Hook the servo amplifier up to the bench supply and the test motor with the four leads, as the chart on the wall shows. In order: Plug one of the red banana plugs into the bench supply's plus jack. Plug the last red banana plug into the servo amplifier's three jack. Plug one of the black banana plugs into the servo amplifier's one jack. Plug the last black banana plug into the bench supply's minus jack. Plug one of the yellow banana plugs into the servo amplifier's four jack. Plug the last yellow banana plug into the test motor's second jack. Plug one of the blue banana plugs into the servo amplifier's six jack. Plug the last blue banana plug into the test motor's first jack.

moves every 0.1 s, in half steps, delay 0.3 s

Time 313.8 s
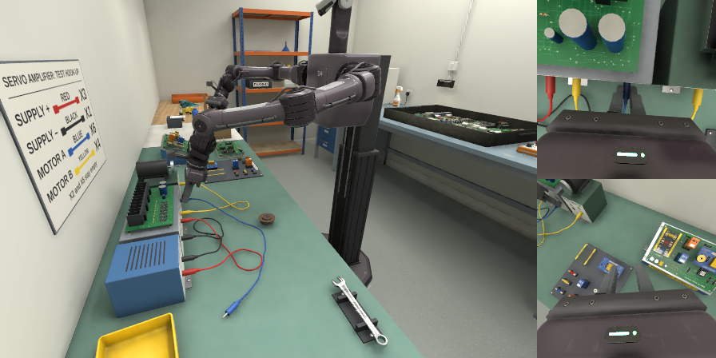C525 R424570572459574447421500561032e515517653 L426611447463592489469499595011e522529433

hold
hold
L504496499
L513486498
L522474490500498500500
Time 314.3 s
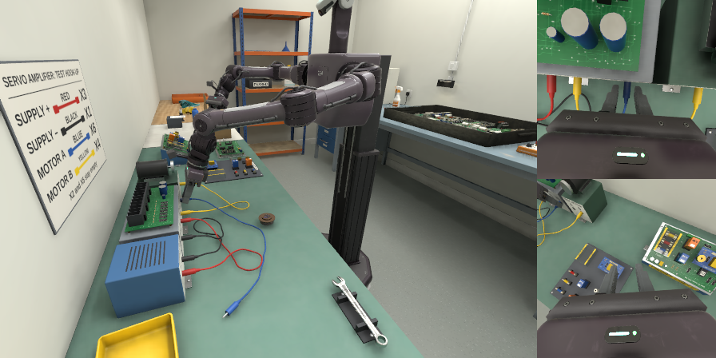C525 R424569572459574447421500561032e515517652 L427611447463592489469499595027e522529433

L536468468500494500500
L546472443500488500504
L553486416500484500500
L556496398500482500500e550494454
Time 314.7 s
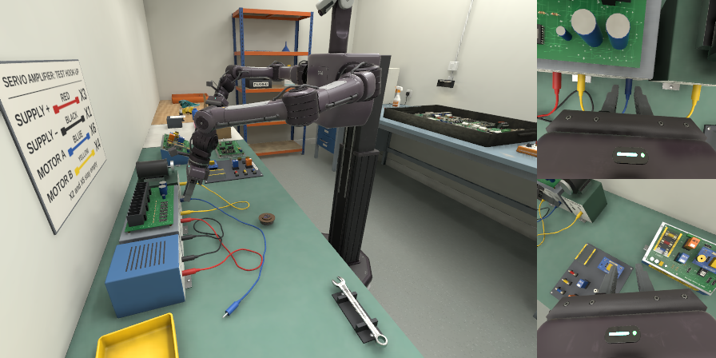C525 R424570572459574447421500561032e515517652 L430607446463592488468499595027e526527428

L557502390500482500500e552494458
L557500390500482500500e553498462
L557502392500480500500e552496466
L557502392500480500500
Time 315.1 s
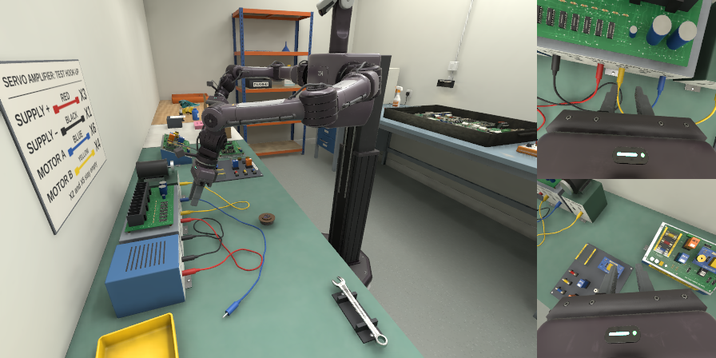C525 R424570572459574447421500561032e515516652 L441605426465592483456500590031e538525417

L557500392500480500500
L557500390500482500500
L557500390498482500500
L559500392498480500500
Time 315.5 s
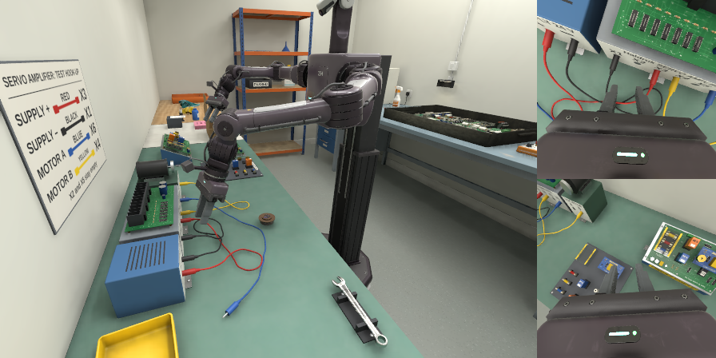C525 R424570572459574447421500561032e515517652 L454605402468592478443499582031e550525410

L557500394500480500500e522494492
L557500394500480500500e515492494
L557500394500480500500e509498497
L554506400500482500500e498504502
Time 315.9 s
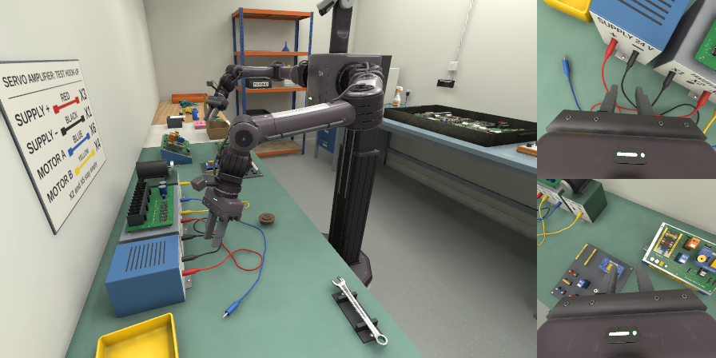C525 R424569572459574447421500561032e515517652 L466606377471592473432500573031e559524406

L547520415498486500500e491510505
L535530439498490500500
L520528467500494500500
L508520489
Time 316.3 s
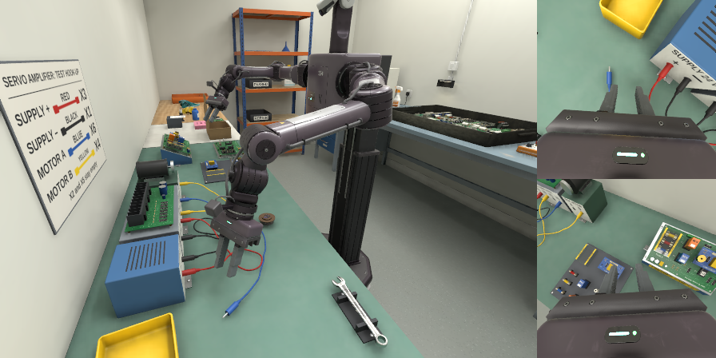C525 R424569572459574447421500561032e515516652 L478607354476592470422500562031e560524406

hold
L504500503
hold
hold
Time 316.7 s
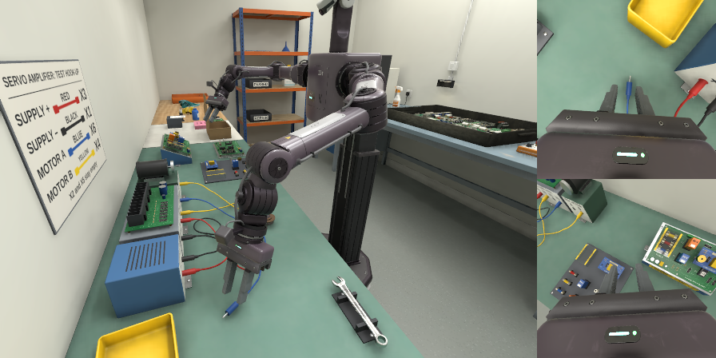C525 R424570572459574447421500561032e515516652 L481613347477592469420500560031e558526407

hold
hold
L499498504
L499498506
hold
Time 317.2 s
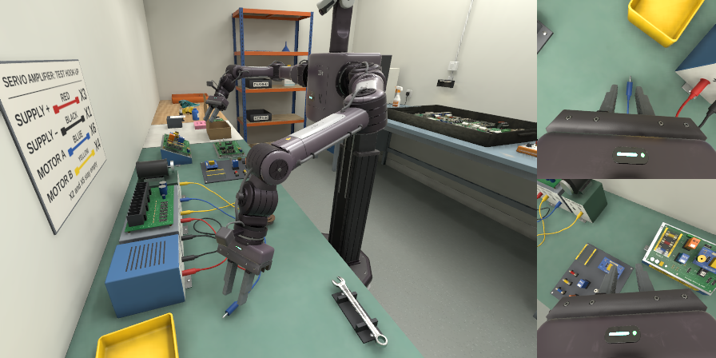C525 R424569572459574447421500561032e515516652 L482613347477592469420500560031e558526407

hold
hold
L499512504
L497528506
L497536506498500502500
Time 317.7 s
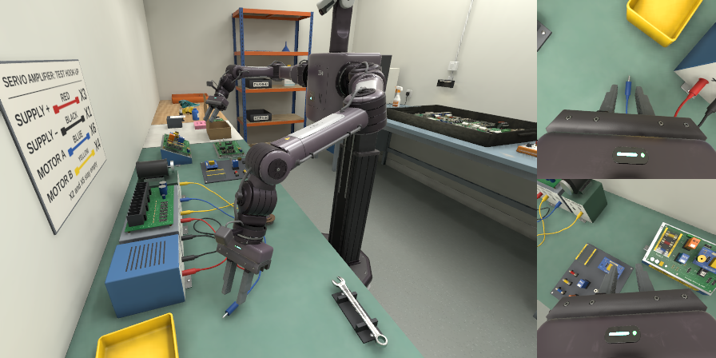C525 R424569572459574447421500561032e515516652 L481613348477592469420500560031e558526407

L499538506
L502528502
L502514502
hold
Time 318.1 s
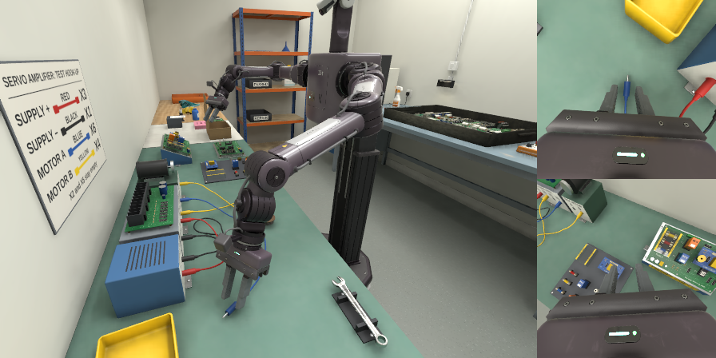C525 R424570572459574447421500561032e515516652 L480620348477592468420500560031e556530408

L502500502500500500469
hold
hold
hold
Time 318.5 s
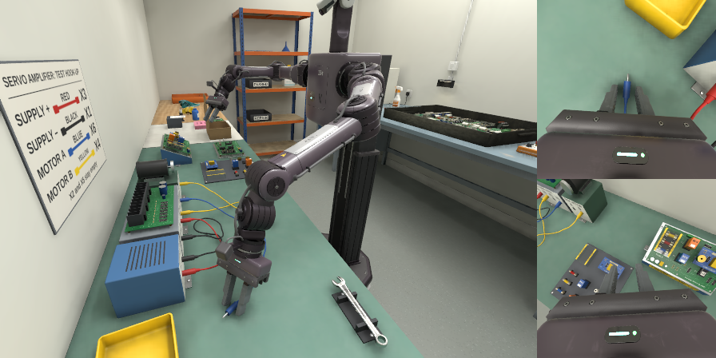C525 R424569572459574447421500561032e515516652 L480623348476592468420500560031e555531409

hold
hold
hold
hold
hold
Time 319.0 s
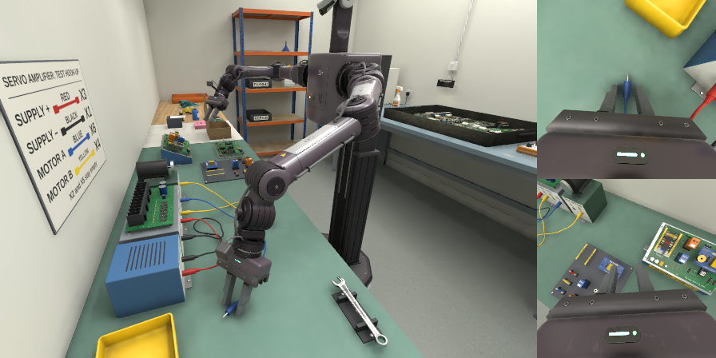C525 R424570572459574447421500561032e514516652 L480623348476592468420500560029e555531409

hold
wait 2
L504486501
L504468503
L498440512
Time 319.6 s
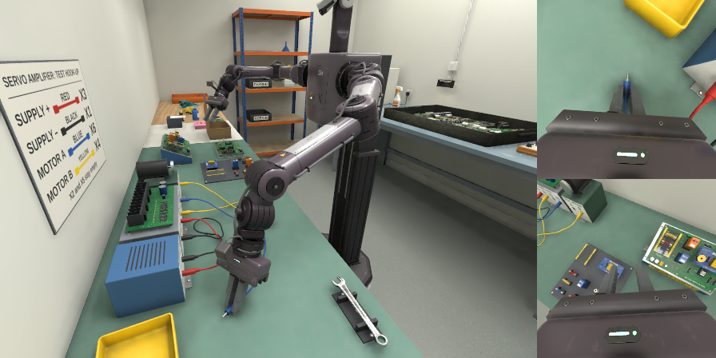C525 R424570572459574447421500561032e515516652 L480623349476592468420500560011e555531409

L494422525500504500500
L486426548500508500500e512468490
L473444573500510500500e505476495
L466468592500512500500e500488498
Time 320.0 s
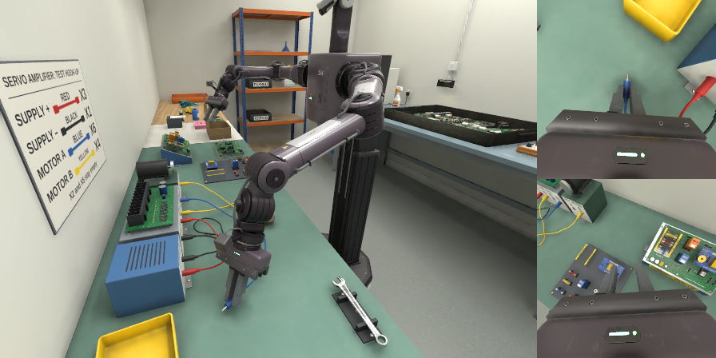C525 R424569572459574447421500561032e515516652 L479614350476592468420500560011e560526406

L462490603500514500500e489500502
L459498609500516500500e481500505
L459498611502516500500
L461498611502516500500
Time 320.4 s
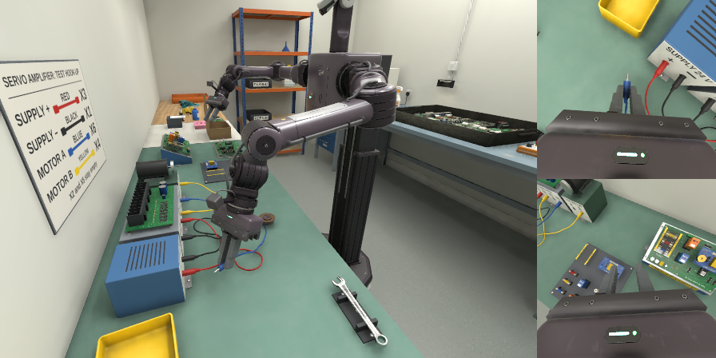C525 R424570572459574447421500561032e515517652 L473604367474592470425500566011e562523405

L461500611500516500500
L459500611500516500500
L459498609502516500500
L461498609502516500500e445500525
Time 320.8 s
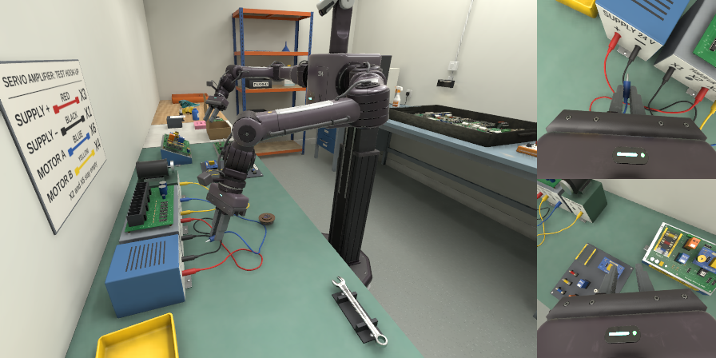C525 R424569572459574447421500561032e515517652 L464604392470592474434500575011e556524407

L461498611500516500500
L461498611500516500500
L461500609500516500500
L461500607500516500500
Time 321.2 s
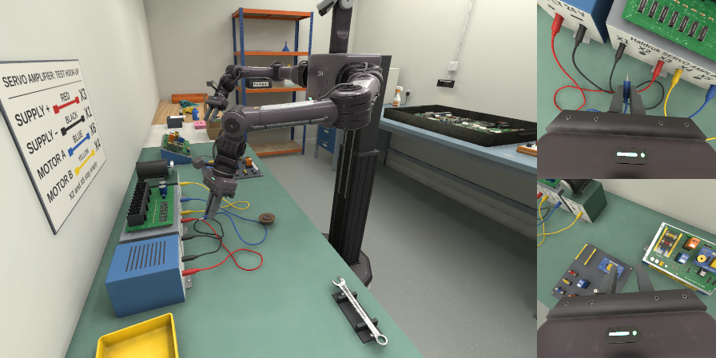C525 R424570572459574447421500561032e515517652 L454604416467592478444500583011e545524412

L461498607500516500500
L461498609500516500500e438498554
L461498607500514500500
L460500601500514500500
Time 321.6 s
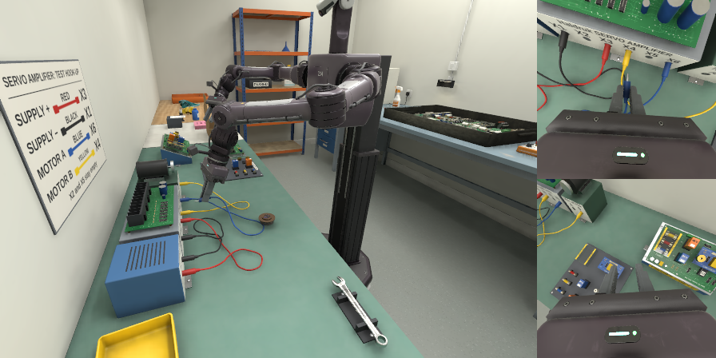C525 R424570572459574447421500561032e515517652 L445604441465592482455500589011e533527421

L460508591502514500500
L461520562502510502500
L462530530500506502500
L470528507
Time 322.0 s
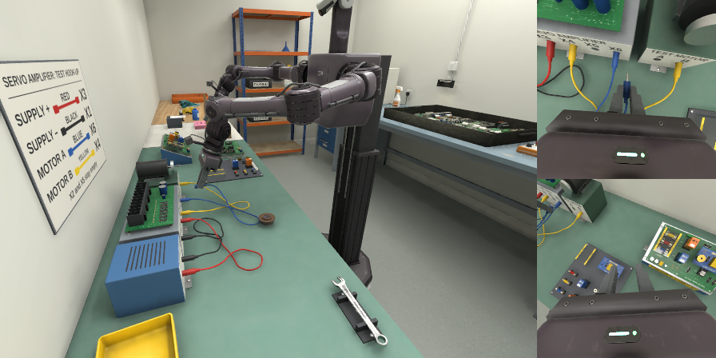C525 R424570572459574447421500561032e515517652 L435604465464592486465501594011e520527435

L482520497
L495510495
hold
hold
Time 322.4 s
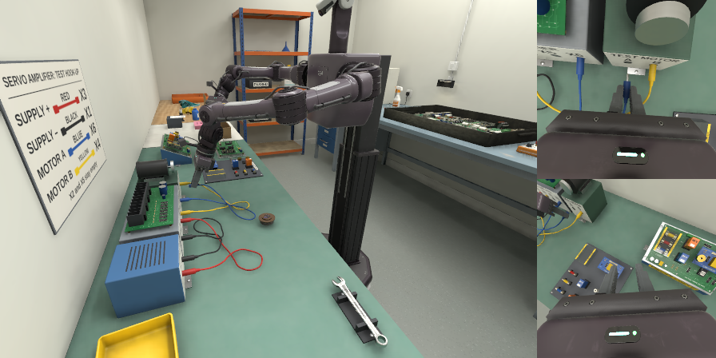C525 R424570572459574447421500561032e515517652 L427610471463592487469501595011e516530443

L502498498
L500498498
L495498495
L487496492
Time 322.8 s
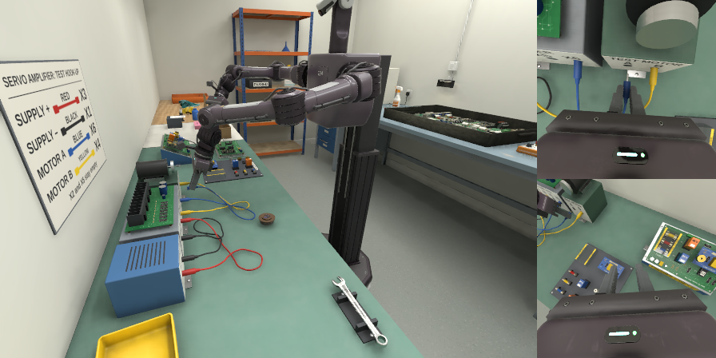C525 R424570572459574447421500561032e515517652 L427611470462592487469500595011e516530443

L487496494
L489496494
L489498494
L485498493502500502500
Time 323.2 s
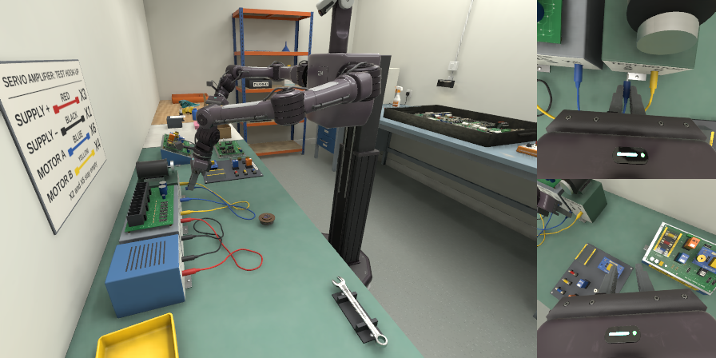C525 R424570572459574447421500561032e515517652 L424611469463592487469500595011e515530445

L483498493
L481498493
L479498490
L479496492
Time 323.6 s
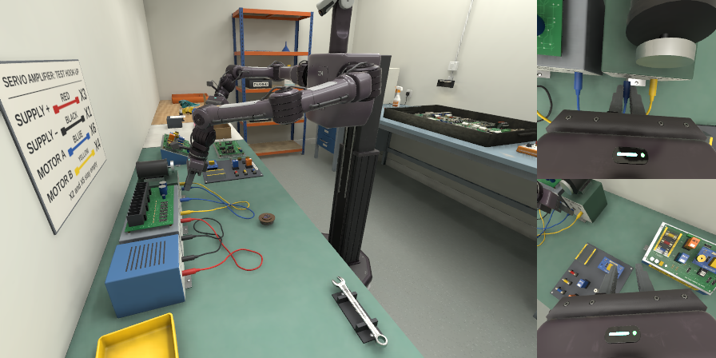C525 R424569572459574447421500561032e515517652 L421611468463592488469500595011e514530447

hold
hold
L489496494
L494494497
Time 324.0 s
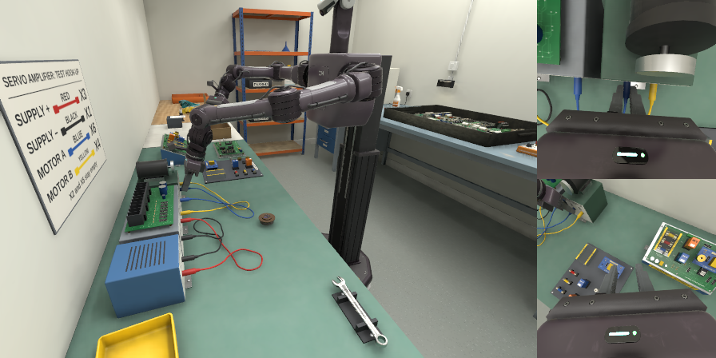C525 R425569572459574447421500561032e514517652 L420611468465593488469500595011e512530451

L496494497
hold
hold
L502494500
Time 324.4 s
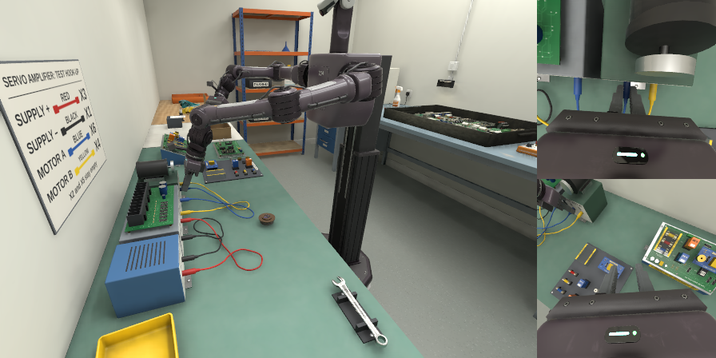C525 R424570572459574447421500561032e514517652 L420611468464592488469500595011e513530449

R502498498 L506494501e501494494
L508494501
hold
hold
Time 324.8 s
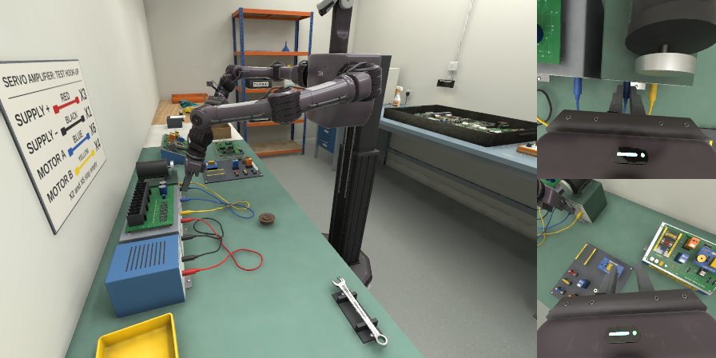C525 R424570572459574447421500561032e514517652 L420612468463592488469500595011e513530447

L506496499
hold
hold
hold
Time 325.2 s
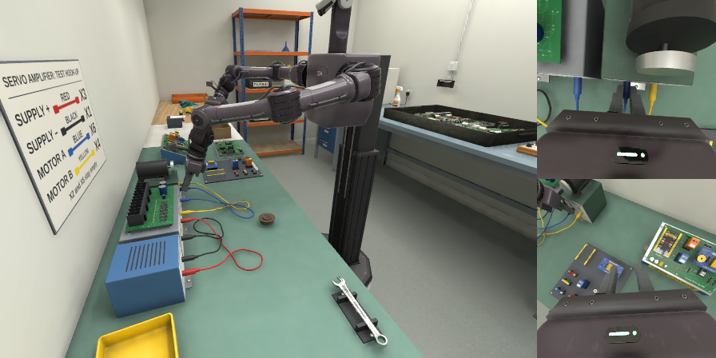C525 R424570572459574447421500561032e515516653 L420612468462592488469500595011e514529447

L506496499500500500517
hold
hold
hold
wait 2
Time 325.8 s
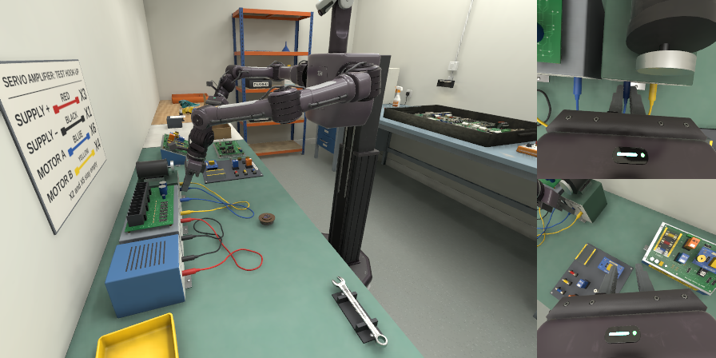C525 R424570572459574447421500561032e515517652 L420612468462592488469499595011e514529447

hold
L508490499
L516476501500502500500
L530456489500506502500
